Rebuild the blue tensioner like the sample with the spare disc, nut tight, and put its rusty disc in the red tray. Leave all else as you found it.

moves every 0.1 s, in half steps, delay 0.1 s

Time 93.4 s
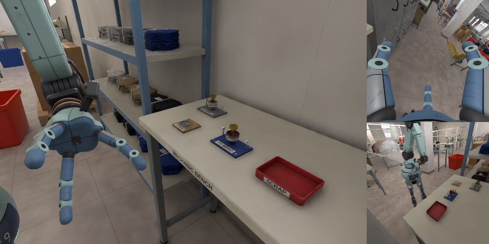C527 R463554306546528416412499452142t500418647i571541647m429541647e421452343

hold
B505501500
B518503500
B530505500
B535505500
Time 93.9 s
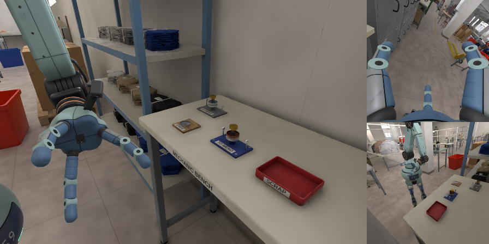C527 R467554307546528416412499452142t500418647i571541647m429541647e424452344

B527504500
B512502500
hold
hold
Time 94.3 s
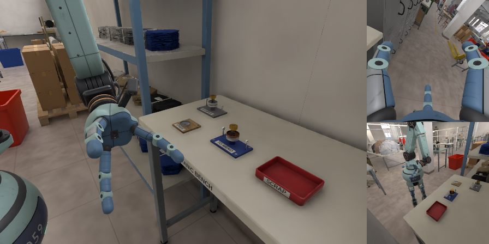C527 R478554310546528415412498452142t500418647i571541647m429541647e435452348

hold
hold
hold
hold
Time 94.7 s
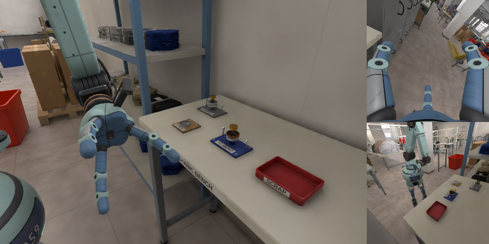C527 R477554310546528416412499452142t500418647i571541647m429541647e434452347

hold
hold
R502500502502500500500t500501500i499500500m501500500
R506496508516500503500t500512500i490494500m510494500
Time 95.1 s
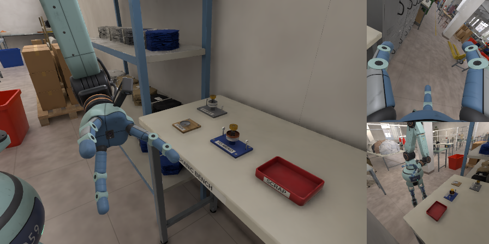C527 R477554310546528416412499452142t500418647i571541647m429541647e434452347

R511494517530502503500
R523492531536502504500t500510499i491495499m509495499
R534494548536502506500t500507499i491495499m509495499
R545494564536502506500t500506500i490494500m510494500
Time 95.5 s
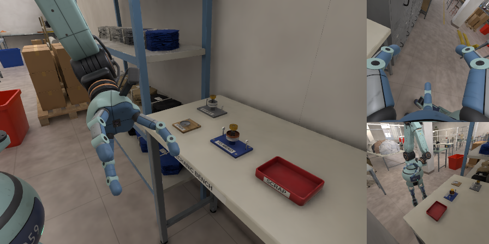C527 R480553316544546423412507454120t500432647i559534647m441534647e426447340

R553494575536500504500t500505500i490494500m510494500
R554496581536500504500t500506500i489494500m511494500
R556498583534500504500t500507500i491495500m509495500
R558498583532500504500t500508500i496497500m504497500
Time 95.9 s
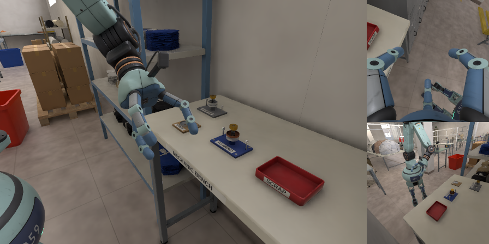C527 R492553333541566438411516458095t500439646i546527647m454527647e422444337

R558498585530500503500t500509500i497498500m503498500
R558500585530502503500t500505500i499500500m501500500
R558502583530502503500t500507500i485492498m515492498
R558502583530500503500t500503500i499500500m501500500
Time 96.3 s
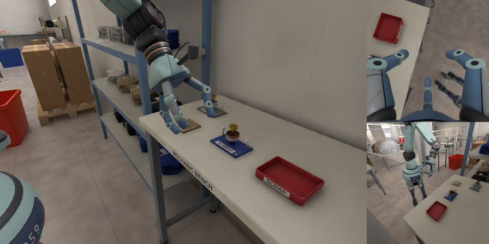C527 R504553352538580454410522463083t500448646i542524647m458524647e426447340

R558502583530500503500t500513499i488493498m513493498
R558502583532500504500t500501500i506503501m494503501
R556502583532500504500t500498500
R554504581534500504500
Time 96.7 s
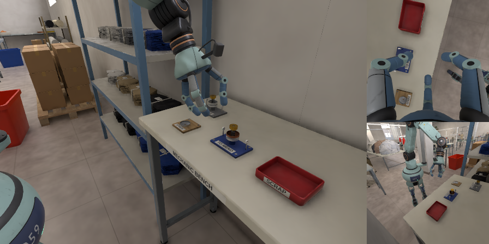C527 R517553371536589473409527469070t500456646i536521646m464521646e433451345

R553506575536502504500
R547506564538502504500t500499500
R538508552538500504500
R526508535538500504500
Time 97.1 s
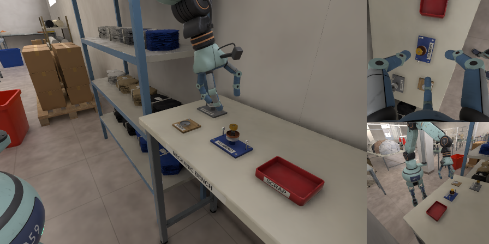C527 R528554387533594497408531478080t500452646i541524647m459524647e441457348

R517508521534502504500
R508504508522502503500
hold
hold
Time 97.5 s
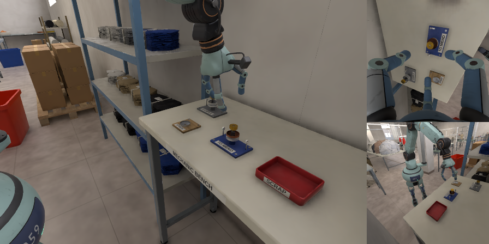C527 R532555392531594515407533485080t500452646i541524647m459524647e444458346

R498502500
hold
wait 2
R510512500495510512500t500506501i495497500m505497500
R520526503491518524500t500512501i490494500m511494500
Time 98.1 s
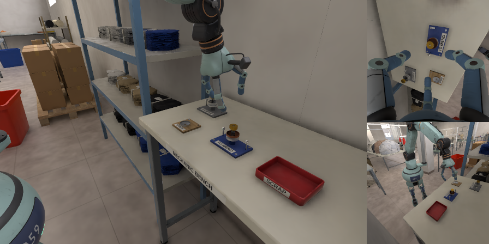C527 R531556391530594515406532486079t500452646i541524647m459524647e445460347

R532542505491520530500t500512500i490494500
R536554504491522530500t500513500i489494500m511494500
R532564504489522529500t500506500i494496500m505497500
R526560503491520526500t500506500i495497500m505497500
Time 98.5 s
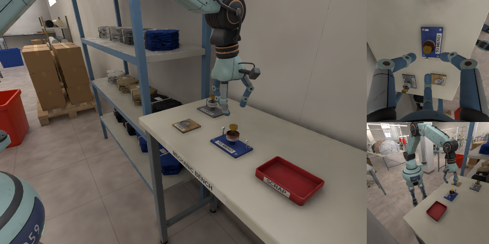C527 R537564392512599505401513498054t500466647i531518647m469518647e456472352

R514538501495512516500t500505499i495497499m505497499
Rt500513495i485492494m515491494
Rt500504498i494497498m505497498
Rt500497501i502501501m498501501
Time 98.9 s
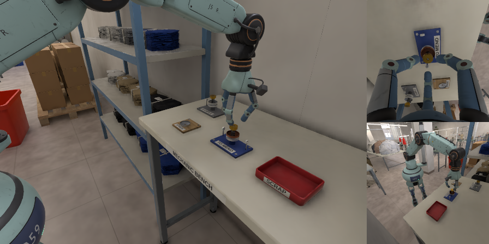C527 R540573392500600500400500508034t500475645i522513645m478513645e465486356

hold
hold
R500500500498540500500i502501501
R500500500498580500500
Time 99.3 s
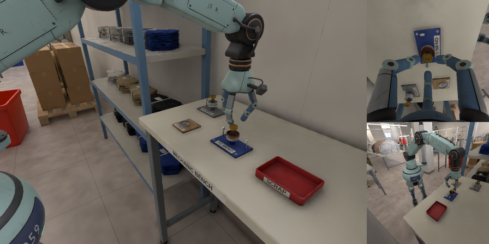C527 R540573392500600500400500507038t500473646i523513646m477513646e465486356

R500500500500594500500
R500500500500594500500
R500500500500594500500
R500500500500594502500
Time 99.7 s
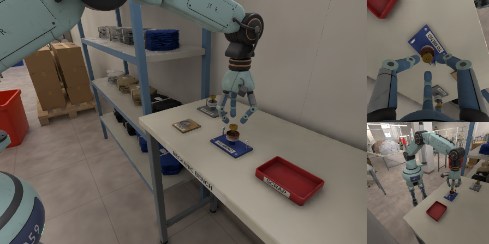C527 R540573392500600500426500567039t500473646i524514647m476514646e465486356

R500500500500594502500
R500500500498594500500
R500500500498594500500
R500500500500594500500
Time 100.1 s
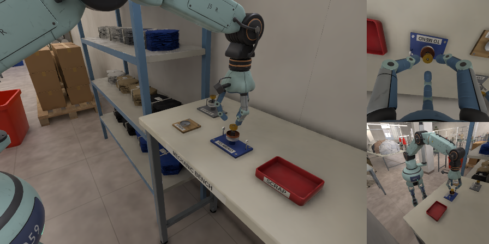C527 R540573392500600500487500599039t500473646i524514647m476514646e465486356

R500500500500594500500
R500500500500594502500
R500500500500594502500
R500502500498590500500
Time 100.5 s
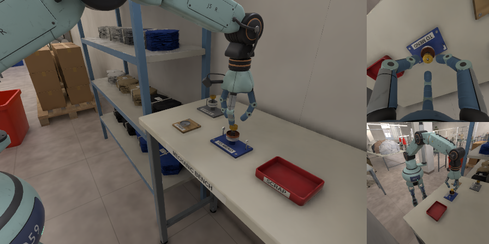C527 R540573392500600500555500584039t500473646i524514647m476514646e465486356

R500512500498554500500
R500526500500518500500
R500532500
R500530500
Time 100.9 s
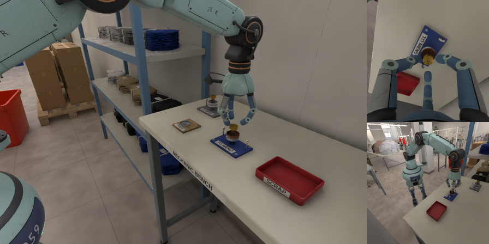C527 R540575392500600500585500553039t500473646i524514647m476514646e465487356

R500518500
R500506500
hold
Rt500504500i495498500m504498500
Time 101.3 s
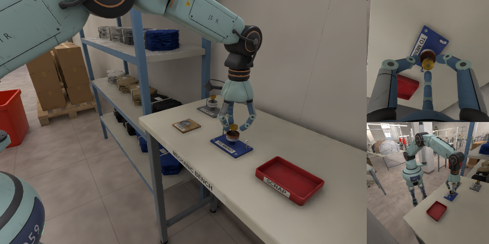C527 R540580392500600500585500553039t500473646i524514647m476514646e466489356

hold
Rt500504500i495497500
Rt500504500i495497500m504498500
Rt500504500i495497500m504498500
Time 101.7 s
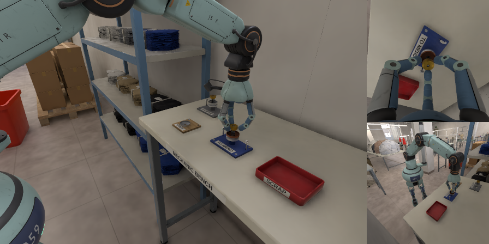C527 R540580392500600500585500553030t500477646i519511647m480512646e466488356

Rt500504500i495497500m504498500
Rt500504500i499499499m504498500
Rt500502500i500500499m499500500
Rt500505498i491495496m507496497
Rt500509495i484491492m513492493
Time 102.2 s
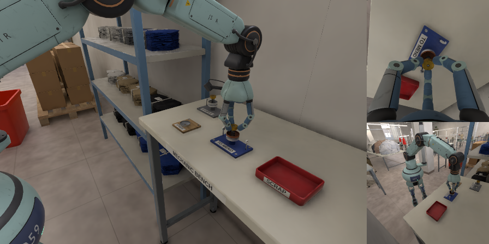C527 R540579392500600500585500553022t500482646i516509647m483510647e466488356

Rt500510495i484491492m514492492
R500500498500496500500t500509496
R500500498500484500500m514493493
R500498498500450500500
R500498500500414500500t500510495i483491491m515492492
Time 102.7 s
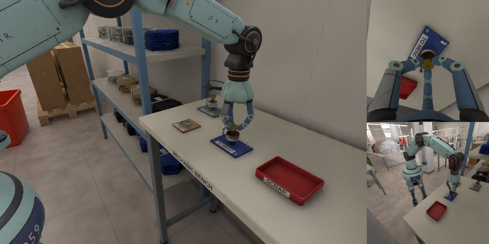C527 R540580392500600500579500562021t500482646i515509646m483509646e466488356

R500498500502398500500t500509496i485490492m515494493
R500498498502394500500t500511495i484488491m517494492
R500500498500394500500t500512494i483487490m519493490
R500500500500394498500t500513494i482487489m520492490
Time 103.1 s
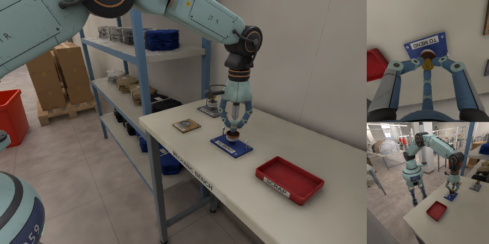C527 R540580392500600500515500599020t500483646i514510647m483509646e466489356

R500498500502394498500
R500498500502394500500i482487489
R500500500500394500500
R500500500500394500500
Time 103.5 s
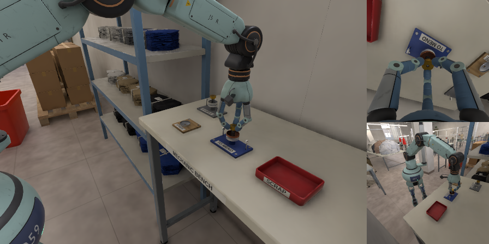C527 R540580392500600500439500579020t500483646i514510646m483509646e466488356

R500498500500396500500i483486489m520493490
R500498500502394500500
R498500500502394498500
R498500500502400498500t500510495i486490492m515494492
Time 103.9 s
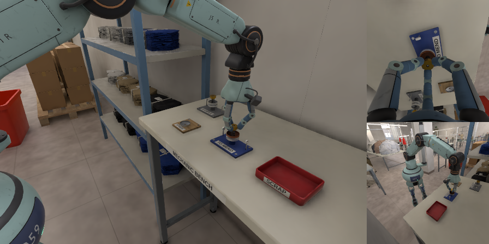C527 R540579392500600500401500512020t500482646i515509646m484509646e466489356

R498498500500442500500t500504499i495497498m505498498
R500500500500494500500t500499500i501501500m499500500
R500500500500548500500t500498500i503502500m497502500
R498500500500588500500t500496500i504502500m496502500
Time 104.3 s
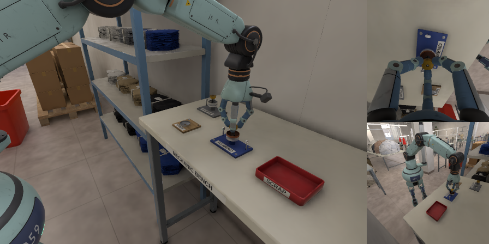C527 R540579392500600500401500485023t500480647i516510647m483510646e466488356

R500500500498606502500t500495500i506503500m495502500
R500500500498610502500i504502500m497502501
R500500500500610500500t500498500
R500500500500610500500
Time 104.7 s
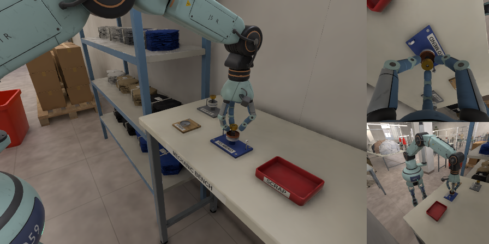C527 R540579392500600500420500559034t500475647i521512647m478512647e466489356

R500500500498610500500
R500500500498610500500
R500500500500610500500
R500500500500608500500
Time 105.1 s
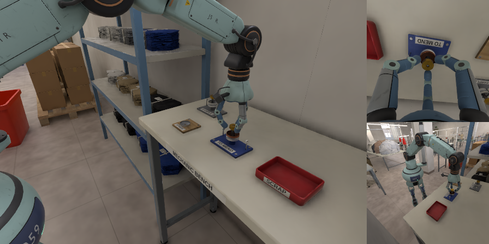C527 R540579392500600500489500599034t500475647i522512647m478513647e466488356

R500500500500610502500
R500500500500610502500
R500500500498610500500
R500500500498608500500
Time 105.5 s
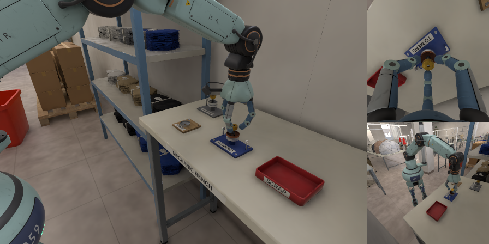C527 R540579392500600500566500575034t500475647i522512647m478513647e466488356

R500500500500608500500
R500500500500610500500
R500500500500610500500
R500500500500610500500
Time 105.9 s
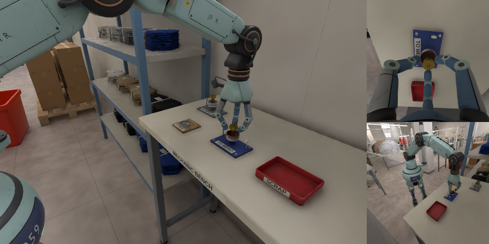C527 R540579392500600500600500502034t500475647i522512647m478513647e466488356

R500500500500610500500
R500500500500610502500
R500500500498610502500
R500500500498610500500
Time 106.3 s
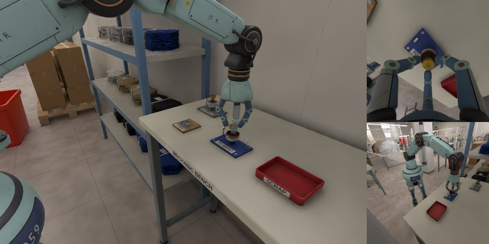C527 R540579392500600500569500428034t500475647i522512647m478513647e466488356

R500500502500608500500
R500500500500610500500
R500500498498610500500
R500500500498608500500
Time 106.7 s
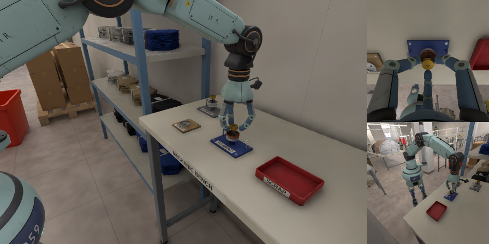C527 R540579392500600500493500400034t500475647i522512647m478513647e466488356

R500500502500608500500
R500500500500604500500t500505500i495497500m505497500
R500500500500570500500
R500500500500530500500t500505500i495497500m505497500
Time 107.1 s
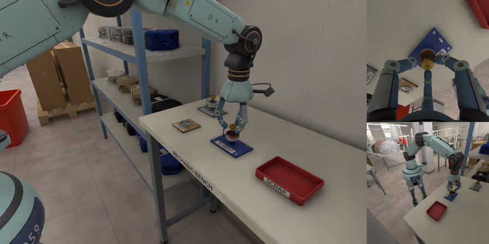C527 R540579392500600500426500433029t500477647i519511647m480511647e466488356

Rt500505500i495497500m506497500
Rt500500499i499499500m505497500
Rt500503499i496498498m504498498
Rt500509496i488493494m511494494
Rt500513495i485491492m514492492
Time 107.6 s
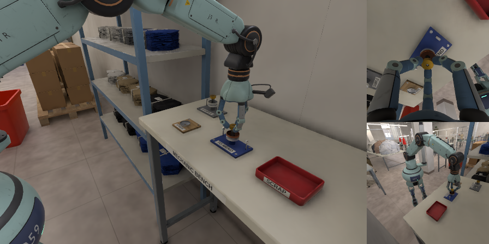C527 R540579392500600500421500438022t500480647i517509647m484509647e466488356

R500500500500496500500m513492492
R500498500500486500500t500511495i486492492
R500498500500448500500
R500498500500410500500
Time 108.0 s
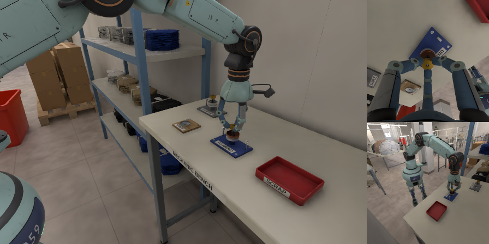C527 R540579392500600500428500430020t500481646i515509647m485508647e466488356

R500498500500394500500t500511495i486491492m515493492
R500498500500390500500t500513494i485489491m517492491
R500498500502390500500t500514493i483488489m519491489
R498498500502388500500t500515493i482488489m519490489
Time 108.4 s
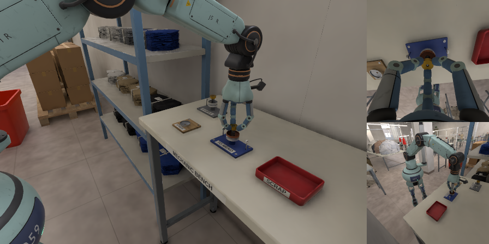C527 R540579392500600500499500400020t500481646i515509646m485508647e466489356

R498498500502390500500
R498498500500390500500
R498498500500390500500
R498498500502390500500
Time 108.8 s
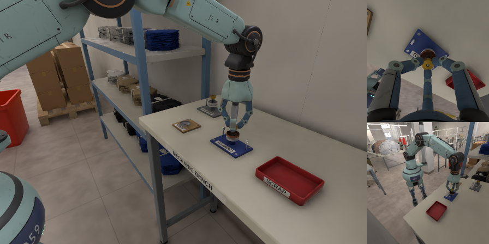C527 R540579392500600500573500432020t500482646i515509646m485508646e466489356

R498498500502388500500
R498498500502390500500
R498498500500390500500
R498498500500390500500
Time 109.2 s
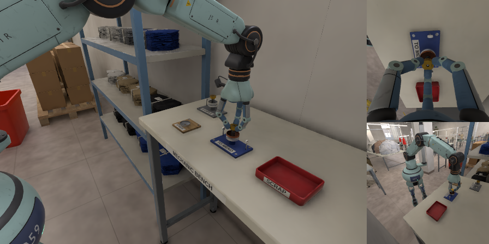C527 R540579392500600500600500509020t500482646i515510646m485508646e466489356

R498498500502390500500i482486488
R498498498502390500500
R498498498500388500500
R498498498500388500500
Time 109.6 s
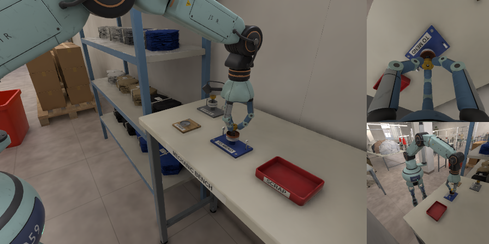C527 R540579392500600500560500580020t500482646i515509646m485509647e466488356

R498498498502390500500
R498498498502392500500
R498498498500390500500i483487489m520490488
R498498498500388498500
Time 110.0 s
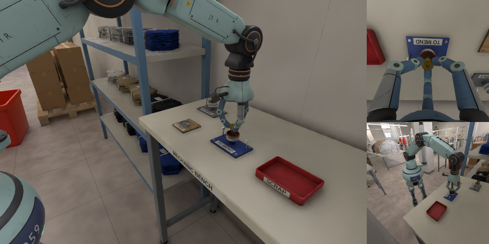C527 R540579392500600500481500598020t500482646i515509646m485509647e466488356

R498498498500390500500
R498498498500390500500
R500498498502390500500
R500498498502390500500
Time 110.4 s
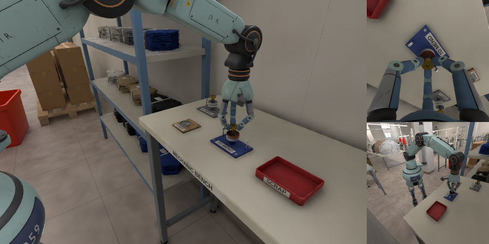C527 R540579392500600500415500552020t500482646i515509646m485509647e466489356

R500498498500390500500
R500498500500398498500t500511495i487490492m515493492
R500498500500440498500t500504499i495496498m505497498
R500498500500492500500t500499500i501500500m499500500
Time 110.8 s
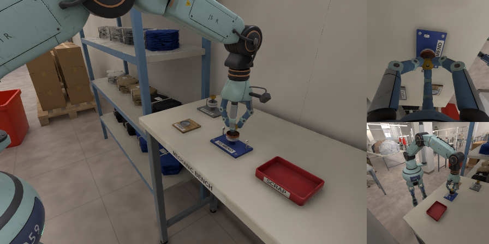C527 R540579392500600500402500479020t500482646i515509646m485509647e466489356

R500500500500548500500t500497500i503501500m497501500
R500500500500590500500t500495499i504502499m496502499
R500500498500606500500t500494499i505503499m495503499
R500500498500608502500t500497500i504503500
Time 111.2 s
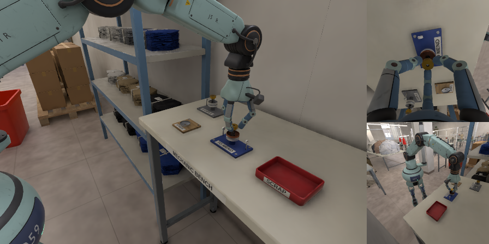C527 R540579392500600500402500522028t500477646i519511646m481510646e466488356

R500500500500610502500
R500500502498610500500
R500500502498608500500
R500500500500610500500
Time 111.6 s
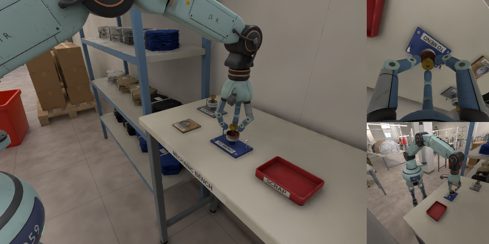C527 R540579392500600500450500587035t500475646i522513646m478513646e466488356

R500500498500610502500
R500500500500608502500
R500500500498608500500
R500500500498610500500
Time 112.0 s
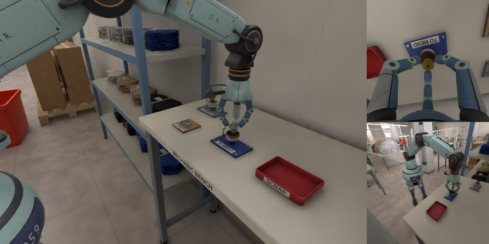C527 R540579392500600500530500595035t500475646i522513646m478513646e466488356

R500500500500610500500
R500500500500608500500
R500500500500608500500
R500500500500608502500
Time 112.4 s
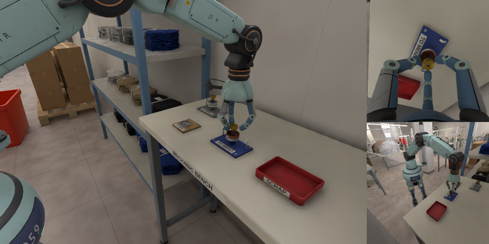C527 R540579392500600500591500542035t500475646i522513646m478513646e466488356

R500500500500610502500
R500500500498610500500
R500500500498608500500
R500500500500608500500
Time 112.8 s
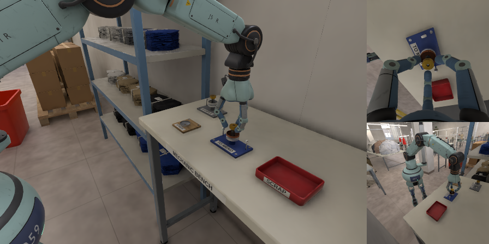C527 R540579392500600500592500462035t500475646i522513646m478513646e466488356

R500500500500610500500
R500500500498610500500
R500500500498610500500
R500500500500608500500
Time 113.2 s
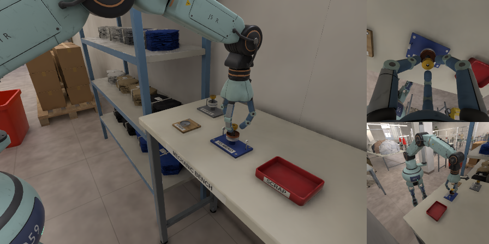C527 R540579392500600500534500406035t500475646i522513646m478513646e466488356

R500500500500608500500
R500500500500610500500
R500500500498610500500
R500500500498602502500t500504500i496498500m503498500
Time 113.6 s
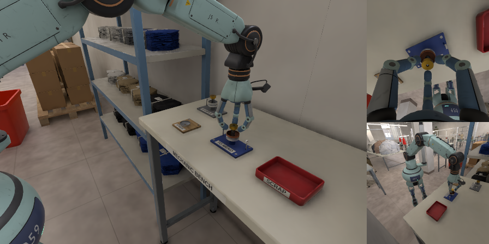C527 R540579392500600500453500411035t500475646i522513646m478513646e466488356

R500500500500568500500
R500500500500530500500t500504500i496497500m503498500
R500500500500508500500t500504500i496497500m504498500
Rt500504500i496497500
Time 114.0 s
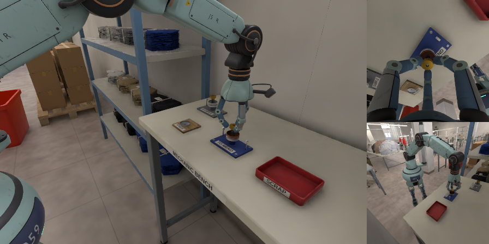C527 R540579392500600500421500438027t500479646i518510647m481511646e466488356

R500500500t500499500i496498500m504498500
Rt500501500i499499500m501500500
Rt500507497i492496496m507496497
R500500500500496500500t500513494i485492491m513492492
R500500500500484500500t500516492i481489488m518489489
